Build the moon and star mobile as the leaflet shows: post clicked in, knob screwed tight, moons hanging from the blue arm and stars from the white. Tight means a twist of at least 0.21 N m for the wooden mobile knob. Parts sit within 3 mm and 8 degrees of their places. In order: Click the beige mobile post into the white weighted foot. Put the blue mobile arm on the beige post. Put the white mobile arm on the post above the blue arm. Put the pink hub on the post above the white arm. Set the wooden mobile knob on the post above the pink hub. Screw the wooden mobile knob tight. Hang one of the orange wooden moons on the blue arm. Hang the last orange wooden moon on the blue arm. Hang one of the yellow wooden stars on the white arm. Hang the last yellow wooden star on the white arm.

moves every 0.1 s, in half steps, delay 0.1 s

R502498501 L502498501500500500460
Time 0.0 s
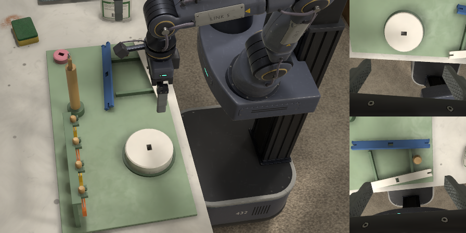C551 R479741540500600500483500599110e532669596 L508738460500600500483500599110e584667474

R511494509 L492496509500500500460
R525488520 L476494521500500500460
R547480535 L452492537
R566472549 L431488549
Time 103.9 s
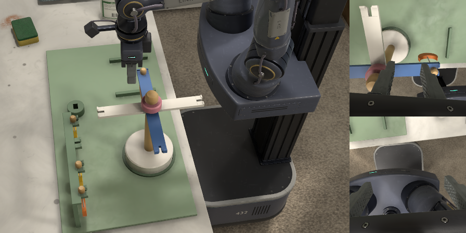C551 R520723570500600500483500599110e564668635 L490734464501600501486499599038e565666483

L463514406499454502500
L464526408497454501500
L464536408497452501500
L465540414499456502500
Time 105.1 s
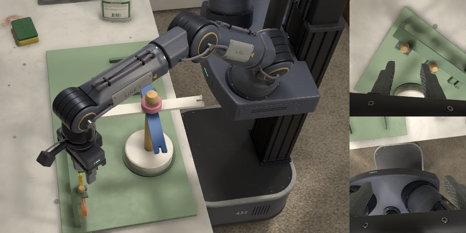C551 R520723570500600500483500599110e564668635 L467759410501600501434500575038e525701462

L495504490
hold
hold
hold
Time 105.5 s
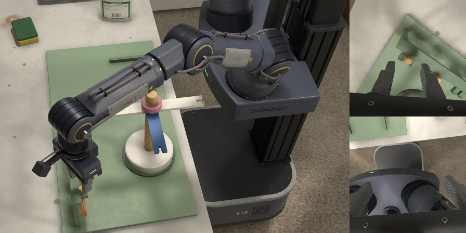C551 R520723570500600500483500599110e564668635 L466760409500600500434500575038e524703461

hold
hold
L501498503
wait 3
L502510501
L502524501
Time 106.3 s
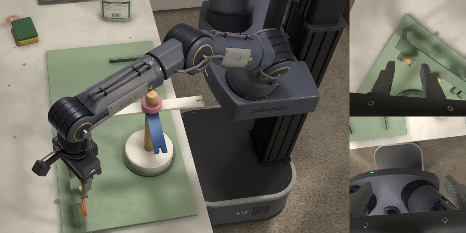C551 R520723570500600500483500599110e564668635 L466761409500600500434500575038e524703461

L501534503
L501534503
L502526501
L503512499
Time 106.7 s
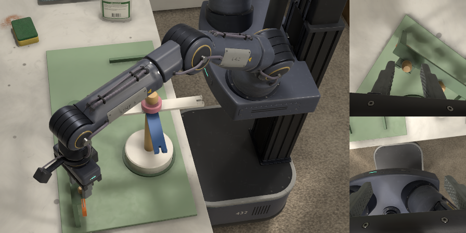C551 R520723570500600500483500599110e564668635 L466768409500600500434500575038e523704461

L503504502
hold
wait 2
L502498501500500500461
hold
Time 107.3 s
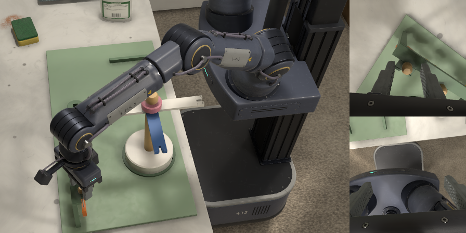C551 R520723570500600500483500599110e564668635 L466769409500600500434500575038e523704461

hold
L502498501
hold
hold
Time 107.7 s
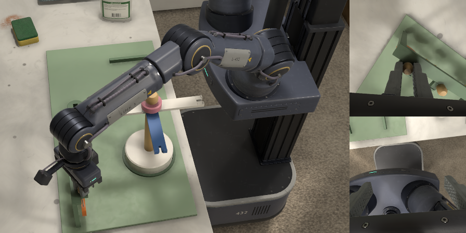C551 R520723570500600500483500599110e564668635 L466769409500600501434500575015e523704461

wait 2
L502494501
L503488502
L514488504
L526490507
L535488507
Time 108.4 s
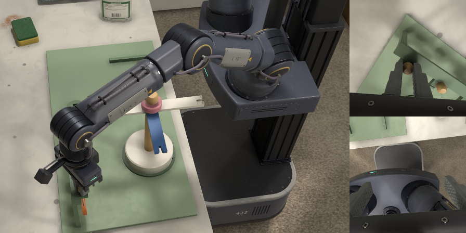C551 R520723570500600500483500599110e564668635 L467767409500600501434500575015e525700462

L542482509
L551466508
L561448507
L572438508e551442524
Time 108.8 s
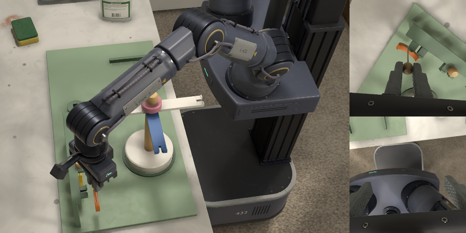C551 R520723570500600500483500599110e564668635 L477762410500600500434500575015e533689465

L581438509
L585442514
L587450517
L590462526
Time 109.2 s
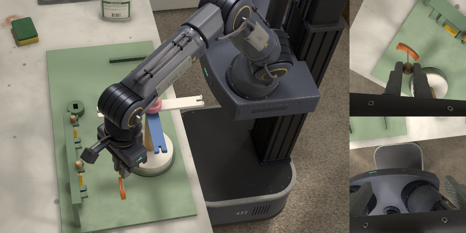C551 R520723570500600500483500599110e564668635 L494750412499600500434499575015e548677471

L590474528
L572488527
L548500522
L525502513
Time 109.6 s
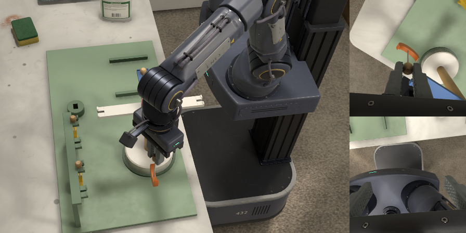C551 R520723570500600500483500599110e564668634 L510746418500600500434499575015e563670474

hold
hold
hold
L500500512
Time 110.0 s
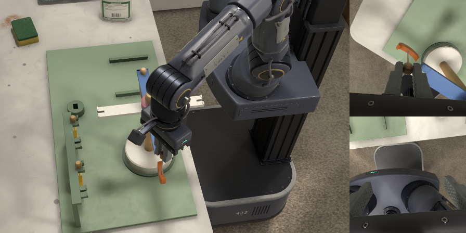C551 R520723570500600500483500599110e564668634 L512746419500600501434500575015e564669474

L498502520498502499500
L495502527
L496502530
L499502529
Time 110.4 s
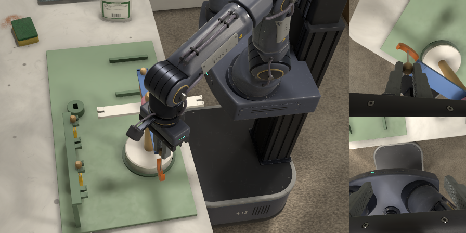C551 R520723570500600500483500599110e564668634 L511747423501600500435501576015e566668475

L499502525
L499504518
L500504507
L502502501
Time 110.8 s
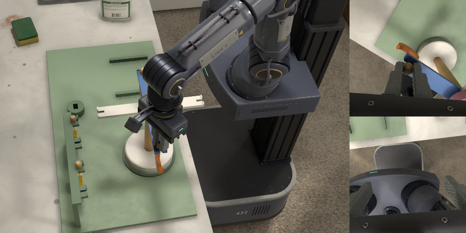C551 R520723570500600500483500599110e564668634 L510748427501600500435501576015e568668476

L502500501
hold
hold
L502498501500500500524
hold
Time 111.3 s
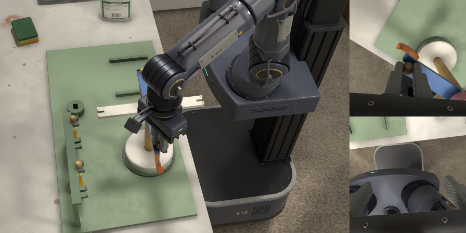C551 R520723570500600500483500599110e564668634 L510748427501600500435501576015e568668476

hold
hold
hold
hold
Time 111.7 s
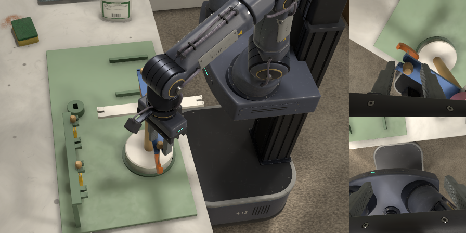C551 R520723570500600500483500599110e564668635 L510748427501600500435501576039e567668476

L502494501
L502482501
L493474496500504500500
L477470484500510500500
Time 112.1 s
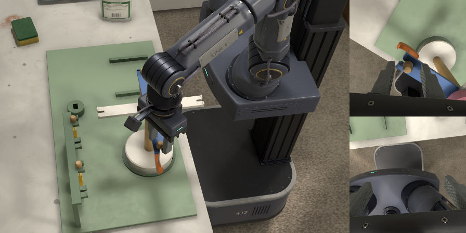C551 R520723570500600500483500599110e564668634 L510745427501600500435501576039e568668476

L452474476500516500500
L427482475500522500500
L408498482499526502500
L403518495499528502500
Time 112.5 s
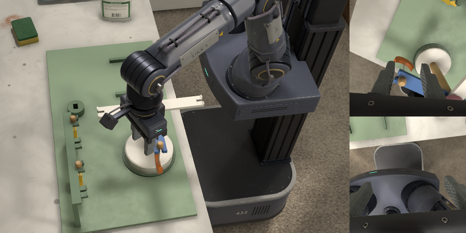C551 R520723570500600500483500599110e564668635 L495742422501600500448501585039e553673474

L405534506499528502500
L411544512499528502500
L413550513499528502500
L414556516500528500500
